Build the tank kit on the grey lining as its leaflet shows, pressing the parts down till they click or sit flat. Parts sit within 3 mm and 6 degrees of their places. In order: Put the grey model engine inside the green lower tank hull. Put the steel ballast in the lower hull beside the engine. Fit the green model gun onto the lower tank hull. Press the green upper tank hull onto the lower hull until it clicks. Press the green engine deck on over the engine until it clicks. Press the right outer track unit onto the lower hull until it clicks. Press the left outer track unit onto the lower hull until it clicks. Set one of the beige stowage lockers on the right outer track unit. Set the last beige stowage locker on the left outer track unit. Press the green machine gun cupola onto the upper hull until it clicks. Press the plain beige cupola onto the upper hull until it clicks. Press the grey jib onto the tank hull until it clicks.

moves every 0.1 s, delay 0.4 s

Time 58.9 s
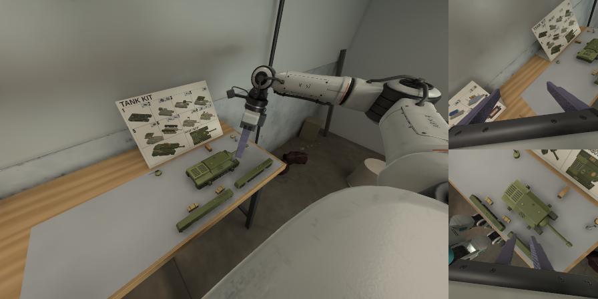C541 R518598354483598487538519591037e594535324 L381542269478566571597525507128e380543163

R524515501504519492500
R515514501503512495500
R507511501501506498500
R502506500
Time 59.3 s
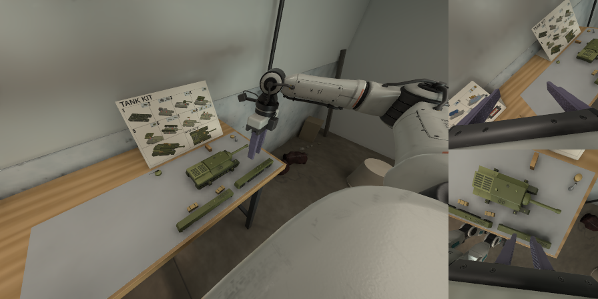C541 R530601355494600496567507574037e598535321 L381542269478566571597525507128e380543163

hold
hold
hold
hold
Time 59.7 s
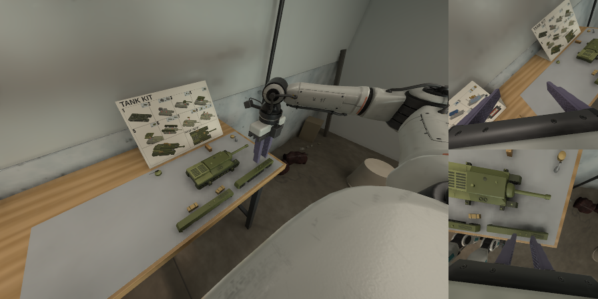C541 R536607355500600499578500562037e601536319 L381542269478566571597525507128e380543163

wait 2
R500503500
R500507500
R500514500
R499519500501500500500
R500522500
R500521500
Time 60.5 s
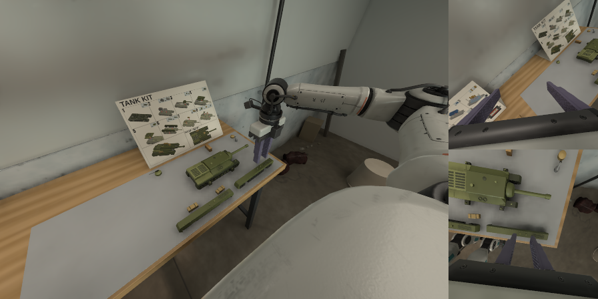C541 R536607355500600500578500563037e601537319 L381542269478566571597525507128e380543163

R500515500
R500509500
R500504500
hold
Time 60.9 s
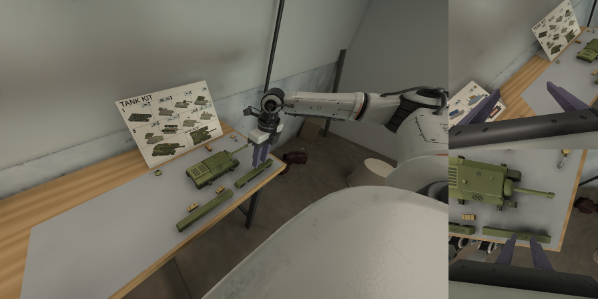C541 R536616355500600500578500563037e601538319 L381542269478566571597525507128e380543163

hold
R500500500500500500484
hold
hold
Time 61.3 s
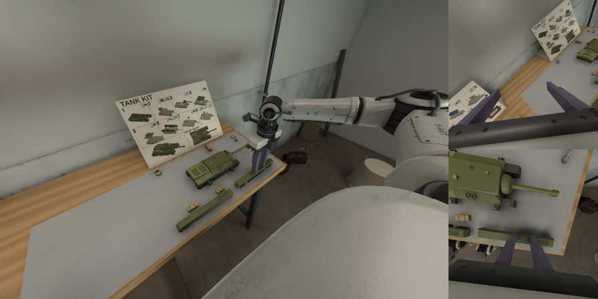C541 R535620355500600500578500563037e600539320 L381542269478566571597525507128e380543163

hold
hold
hold
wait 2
R500494500
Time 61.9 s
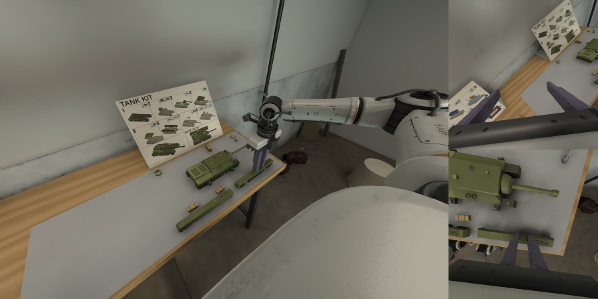C541 R535620355500600500578500563024e600539320 L381542269478566571597525507128e380543163

R500486500
R499472500500497500500
R496459500500493500500
R492455500500486500500e495488504 Le499500500
R488457501500479500500
R486463501500474500500
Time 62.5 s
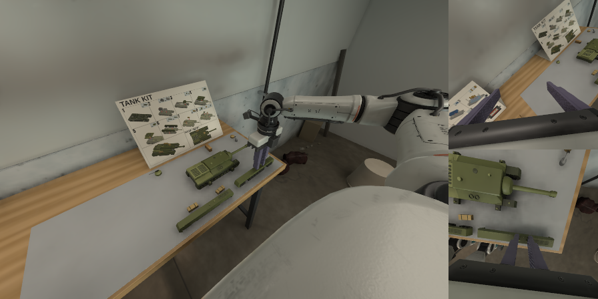C541 R535613355500600500577500564024e601538319 L381542269478566571597525507128e380543163

R484471500499471499500
R482477500500469499500
R481481499500467500500
R482485498500467500500
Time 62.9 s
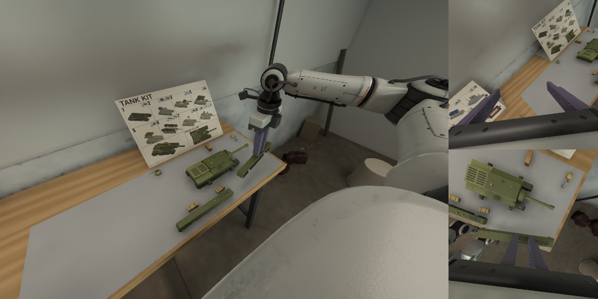C541 R531594355499600501555500584024e598533321 L381541269478567571597525507128e380542163

R482488497500467500500
R481491496499467500500
R481494496499466500500
R482496495500466500500e487494506
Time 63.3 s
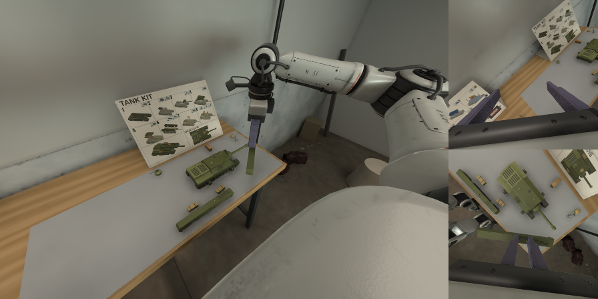C541 R523585355500600501509499600024e591530326 L381541269478566571597525507128e380542163

R482497494500466501500
R482498494500466501500
R483501494500466500500
R484503493500466500500
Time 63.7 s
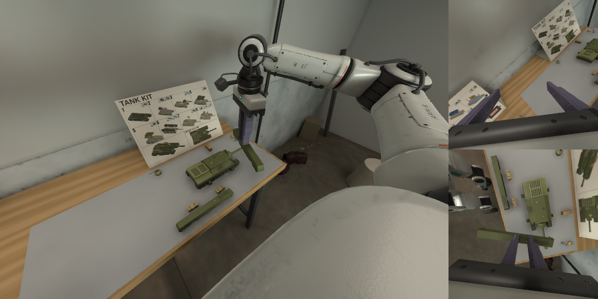C541 R516582353500600500465500594024e586528328 L381541269478567571597525507128e380543163

R485504492500466500500
R485507492500466500500
R486509492500466500500e491499503
R487511492500466501500
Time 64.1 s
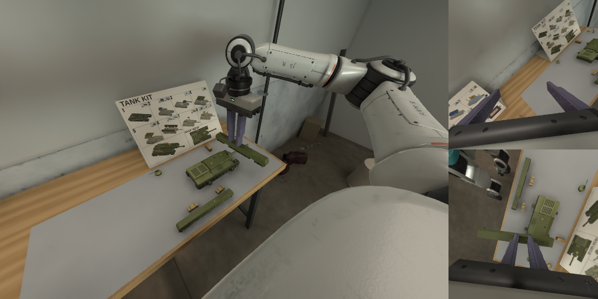C542 R507583350500600500419500558024e579528331 L381542269478566571597525507128e380542163

R488513492500466501500
R488517492500466500500
R489521493500467500500
R491527494500469500500
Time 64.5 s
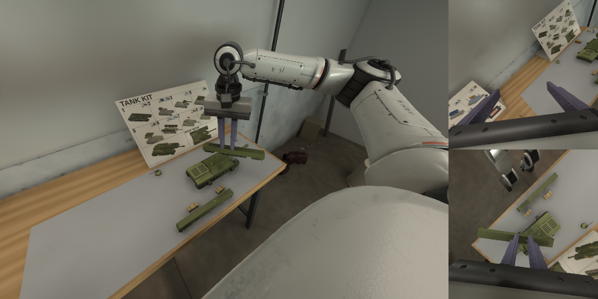C541 R501586347499600500401500510024e574528333 L381542269478566571597525507128e380542163

R492533494501472500500
R494537495500478500500
R496538497500484500500
R498529499500491501500
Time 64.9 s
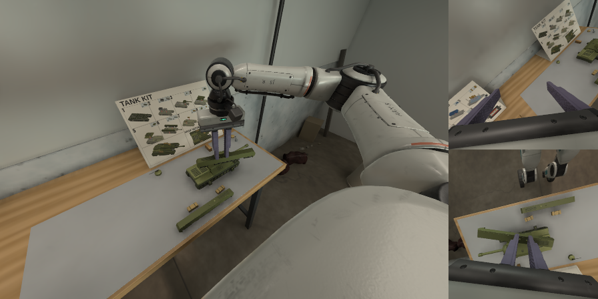C541 R496596344500600499408499461024e571532334 L381542269478566571597525507128e380542163

R499518499
R501508500
R500502500
hold
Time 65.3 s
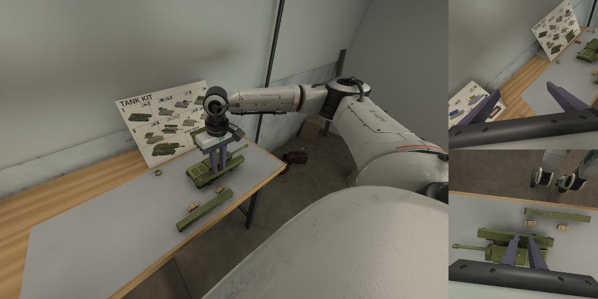C542 R494611342500600499421499439024e569538335 L381542269478566571597525507128e380542163

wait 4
R500502500
R500505500501499500500
R500507500e498498501
R499507501
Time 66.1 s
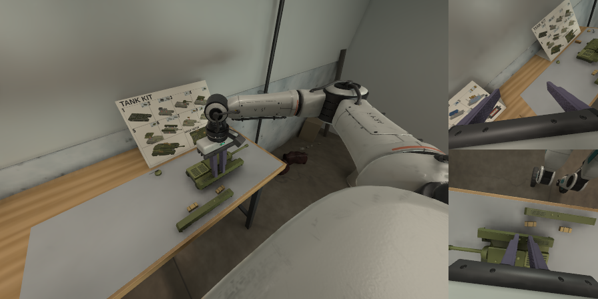C541 R494613342499600499421499439024e569539335 L381542269478566571597525507128e380542163

R499506502
R500506501
R500506500
R499505500
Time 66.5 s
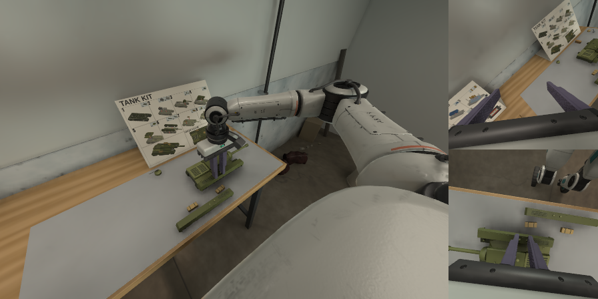C541 R494615342499600500421500438024e569538335 L381541269478567571597525507128e380543164

R500505500
R500504500
R500502500
R500502500
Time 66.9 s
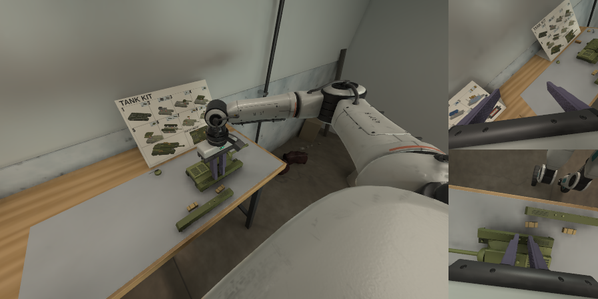C541 R494617343499600500421500438024e568539335 L381541269478566571597525507128e380543164

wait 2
R501506500
R502509500
R503513500
R503515500
hold
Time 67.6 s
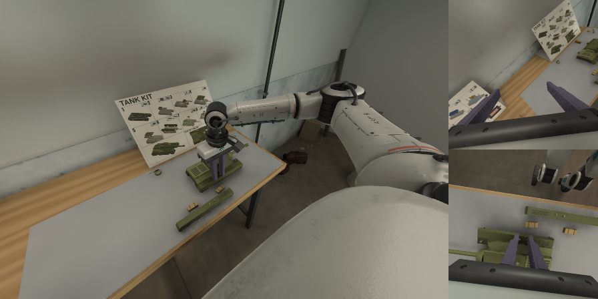C541 R494618343499600501421500438024e568540335 L381541269478566571597525507128e380543164

hold
hold
R502508500
R500502500500500500506
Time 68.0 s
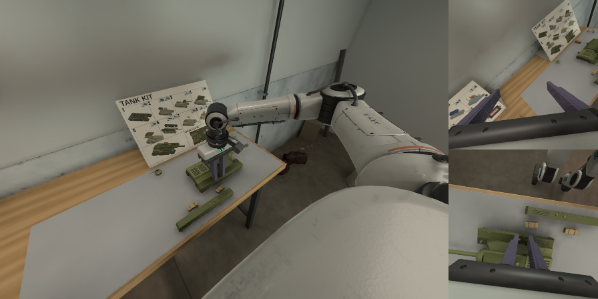C541 R494619343499600501421500438024e568540336 L381541269478566572597525507128e380543164

R500500500
hold
hold
hold
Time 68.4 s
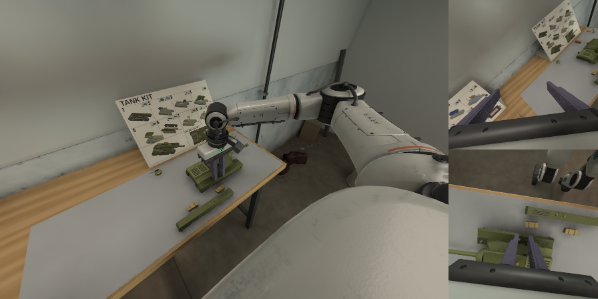C541 R494618343499600501421500438024e568540335 L381541269478566571597525507128e380543164

hold
hold
hold
R500496500
R500490499
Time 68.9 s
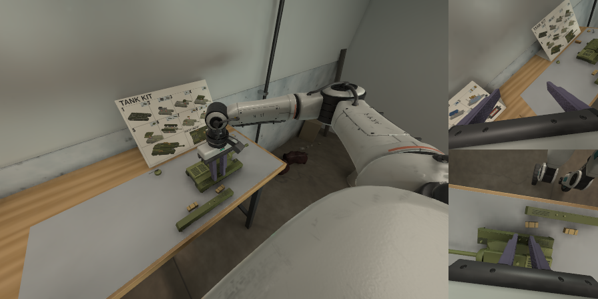C541 R494618343499600501421500438030e569540335 L381541269478566571597525507128e380543164

R499479497
R498470492500500500507
R497468480
R496473468499501499500
R494483460
R493493457
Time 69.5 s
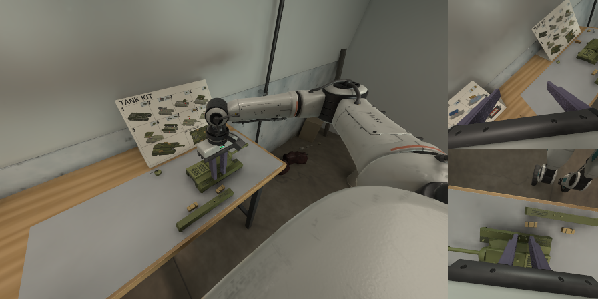C541 R493612342499600501421500438030e569537335 L381541269478566571597525507128e380542164

R494502460
R495508466499501499500
R497510477
R498509489499500500500e496499501
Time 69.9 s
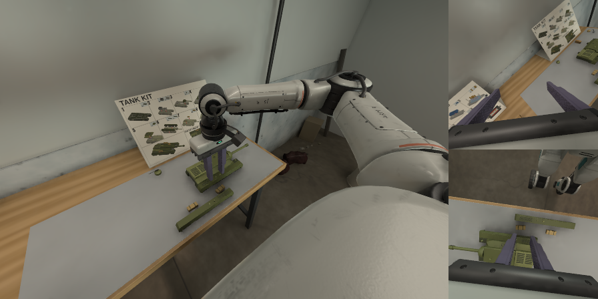C541 R491602327499600501421500439037e566534336 L381541269478566571597525507128e380543164

R499505497e498499500
hold
hold
R500500500
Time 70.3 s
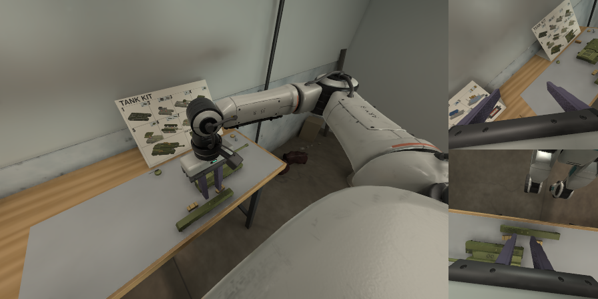C541 R490605315500600501420501440037e561534337 L381541269478567571597525507128e380542163

hold
hold
hold
R500503500
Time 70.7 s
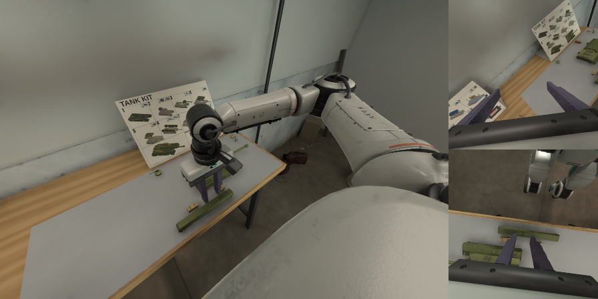C541 R489607314500600500420500439037e561535337 L381542269478566571597525507128e380542163

R500507500
R500514500
R500519500
R500521500
R500520500
R500515500
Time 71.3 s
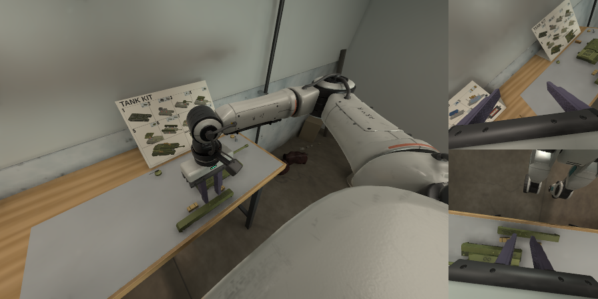C541 R489609314500600500420500439037e561537337 L381542269478566571597525507128e380542163

R500509500
R500504500
hold
hold
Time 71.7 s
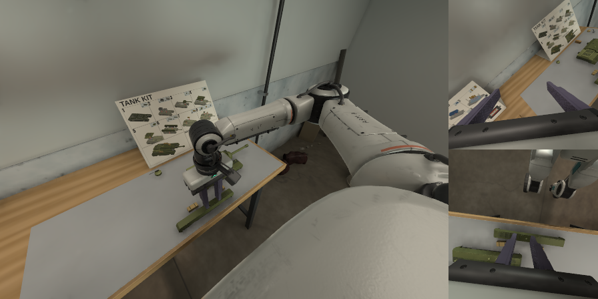C541 R489618314500600500420500439037e560541337 L381542269478566571597525507128e380542163

R500500500499500500484
hold
R501500500500500500500
hold
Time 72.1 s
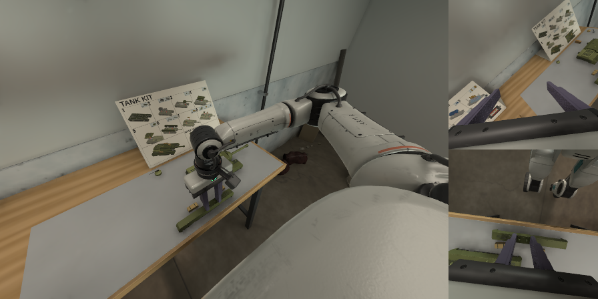C541 R489619314500600500420500439037e560541337 L381542269478566571597525507128e380542163

R500500500
hold
hold
hold
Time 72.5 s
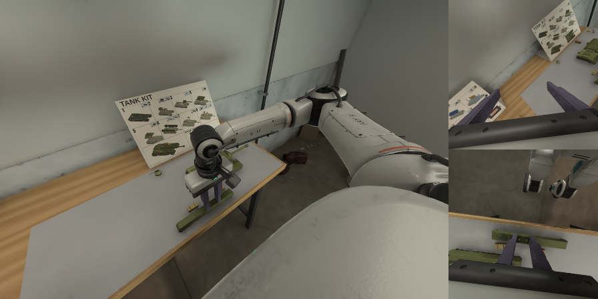C541 R489619314500600500420500439024e561542337 L381542269478566571597525507128e380542163

R500494500
R500486500
R500471501500502500500
R500459503500505500500
R500456506500513500500e503478499
R499459510500522500500e504480499
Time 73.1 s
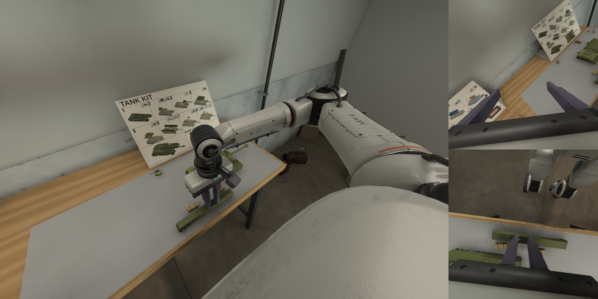C542 R489617314500600500420500439024e561540336 L381542269478566571597525507128e380542163

R498466514500528500500e503485499
R498474515500531500500e501487499 Le499502503
R498481516500533500500e501490499
R497485516500534500500e499492499
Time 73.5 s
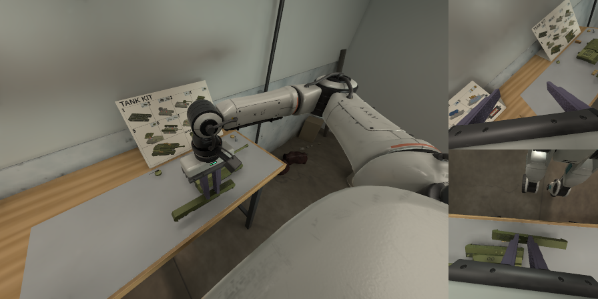C541 R489600316500600500413500452024e562532336 L381542269478566571597525507128e380542163

R496488517500534500500e498493499
R495491517500534500500
R494494517500534500500
R494495517500534500500 L500500500
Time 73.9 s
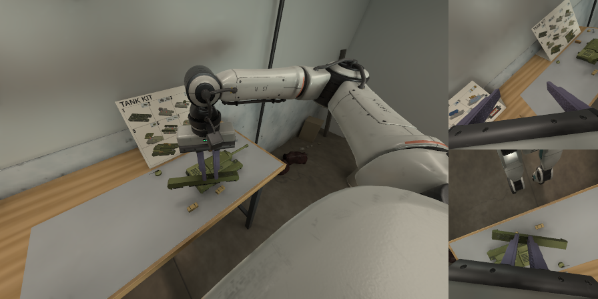C541 R488590323499600500400499498024e563528336 L381542269478567571597525507128e380543163

R493497518500534500500
R493498519500534500500
R493500519501534500500
R492502520501534500500e493496500
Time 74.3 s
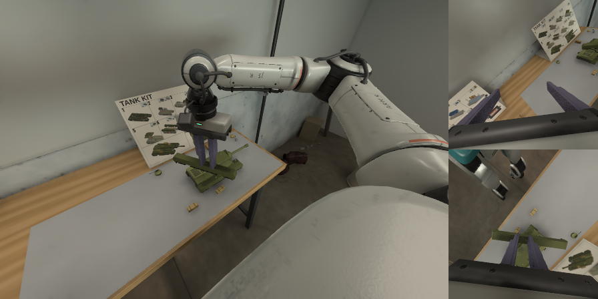C541 R486586330500600500412500548024e561525336 L381541269478566571597525507128e380543164

R492503521501534500500
R491504521501533501500
R491507521500533501500
R492508522500533500500
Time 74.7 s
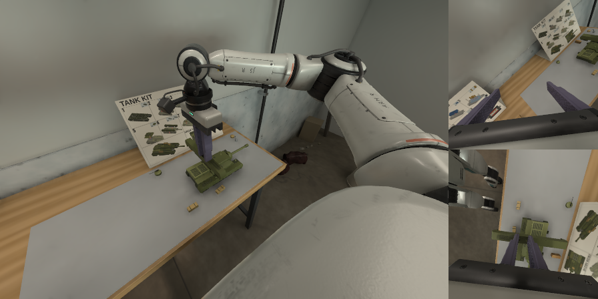C541 R483585338500600500448500585024e557524336 L381542269478566571597525507128e380543164

R492510523500533500500
R492512523501532500500
R493515523501531500500
R493518524501531500500
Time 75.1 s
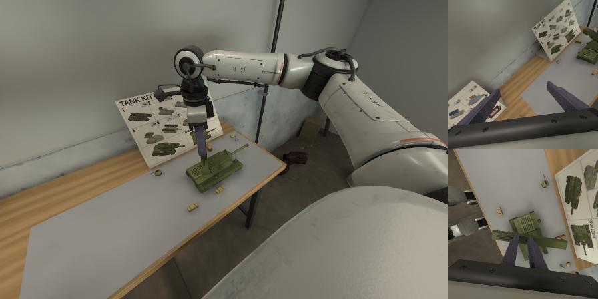C541 R479588348500600500497500600024e553525336 L381542269478566571597525507128e380543164

R494522524501531501500
R494527522501528501500
R496532518501523500500e488511500
R497534513500517500500
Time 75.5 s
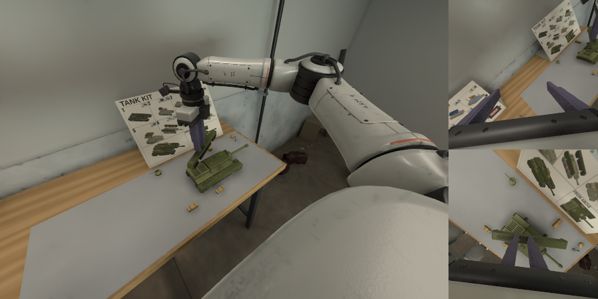C541 R476593358500600500544500590024e547528337 L381542269478566571597525507128e380543164

R499527508500509500500
R500517503501503500500
R500507501
R500502500
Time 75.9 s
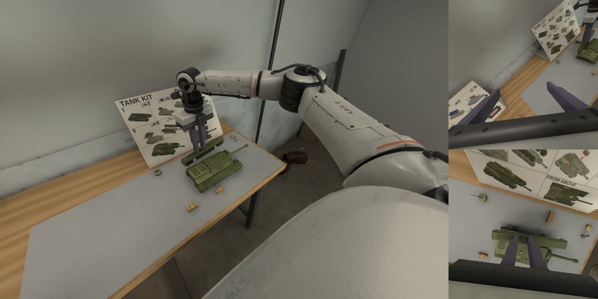C541 R474606367500600500575500566024e542534336 L381542269478566571597525507128e380543164

hold
hold
hold
hold
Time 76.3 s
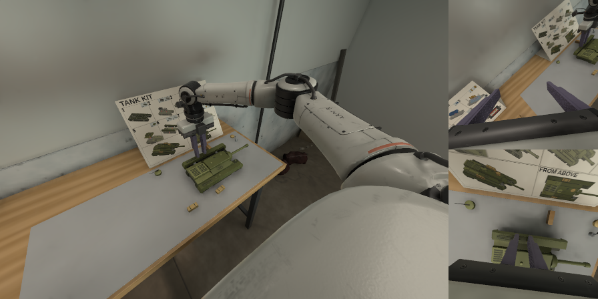C541 R474613368500600500579499562024e541536337 L381542269478566571597525507128e380543164

hold
R500502499499500500500
R500505499
R500507499499500500500
R500507499
R501506499
R501506499
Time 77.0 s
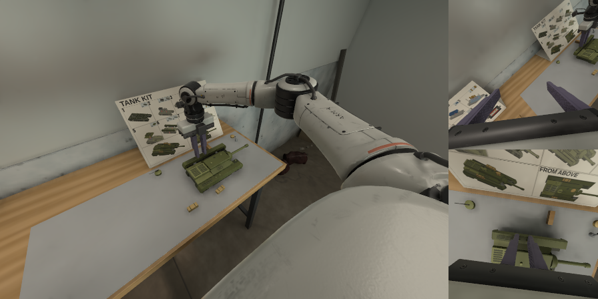C541 R474613368500600500579500562024e541536337 L381542269478566571597525507128e380543164

R500505500
R500505500
R500505500
R500505500
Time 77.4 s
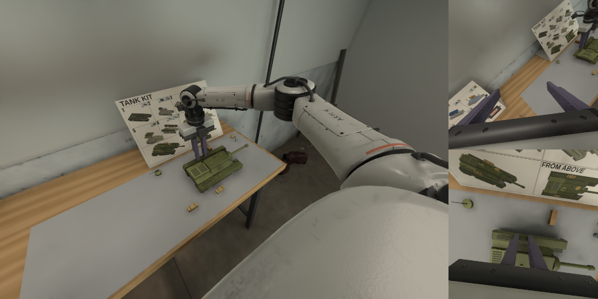C541 R474616368500600499579500562024e541538337 L381542269478566571597525507128e380543164

R500503500
hold
hold
R501505500
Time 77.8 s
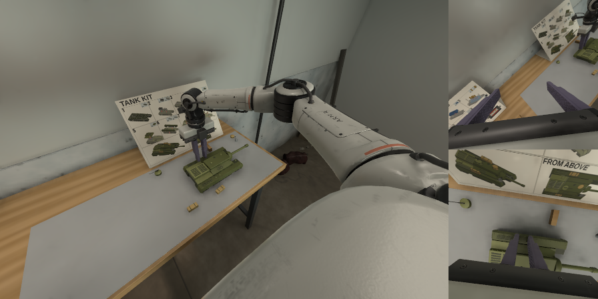C541 R474619368500600499579500562024e541539336 L381542269478566571597525507128e380543164

R502509500
R503513500
R503515500
R503515500
hold
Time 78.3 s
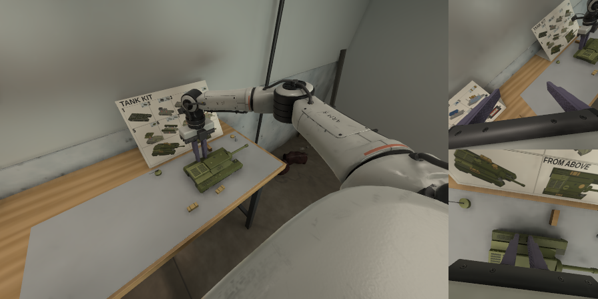C541 R474619368500600499579500562024e541539337 L381542269478566571597525507128e380543164

hold
R502508500
R500502500500500500510
R500500500500500500506
hold
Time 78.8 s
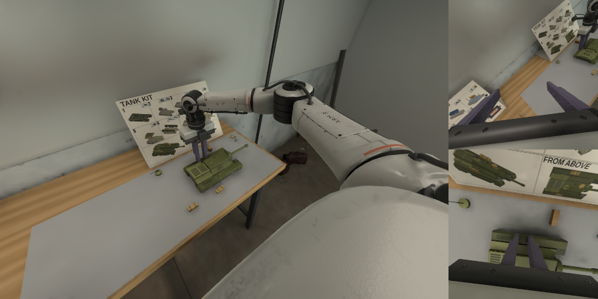C541 R474619368500600500579500562024e541539337 L381542269478566571597525507128e380543164

hold
hold
hold
R500494500
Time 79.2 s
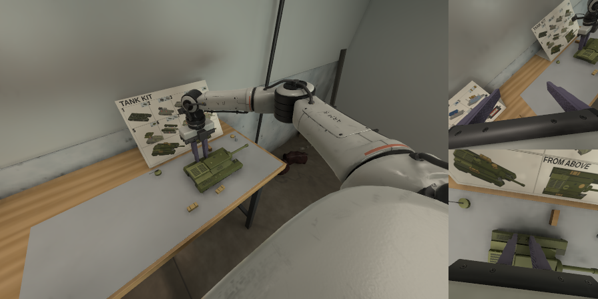C541 R474619368500600500579500562030e541539337 L381541269478566571597525507128e380543164

R501487498500500500507
R506475491500499500500
R512468481500498500520
R520472467500497500500
R528483455500496500500
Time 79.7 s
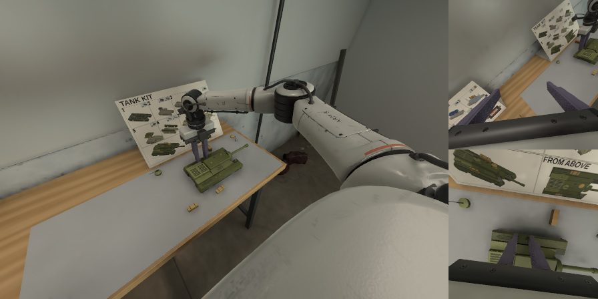C542 R474617367500600500579500562030e542538337 L381542269478566571597525507128e380543164

R532495449499495500500e541493497
R532505449499495499500
R528515455499496499500
R523521463499497500500
